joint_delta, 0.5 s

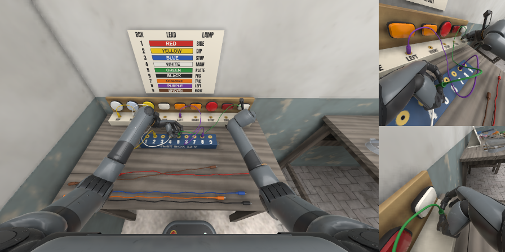R joints 23 15 -10 72 -23 -61 126, 718 -339 65, 70 16 -69, 10 -99 -13, 0, tips 17 35 107, 25 58 109, 6 45 63, -14 43 56. L joints 26 20 -16 83 72 -80 15, 551 58 63, -56 -57 -60, -82 51 28, 0, tips 15 -40 106, 25 -61 109, 6 -45 63, -14 -43 56. Torso joints 738. Base. Head 0 49. Camera 125 0 631, 66 0 -75, 0 -100 0

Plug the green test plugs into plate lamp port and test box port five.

R510497496466498510505499t505520489i499480485m500500500r500500500 L519509472495456501514501t506481488i498520486m500500500r500500500 T499 B500500500 E501500
